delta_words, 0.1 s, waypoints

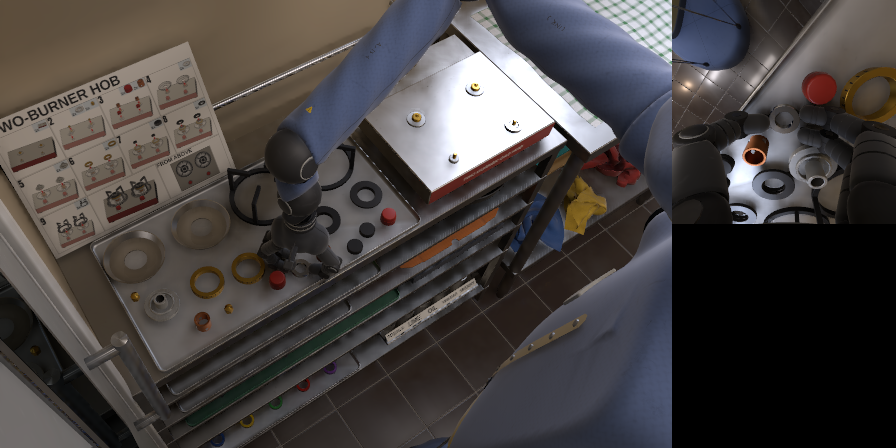R -20 1217 649, 1 100 0, -95 1 30, 34, tips 0 -29 159, 15 27 160, -15 28 160. Base. Camera 1229, 4 85 53, 100 -4 0

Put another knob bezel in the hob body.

R down 2 near 1 tipleft 1 close 9t500503500i500494500m500494500 B500500500
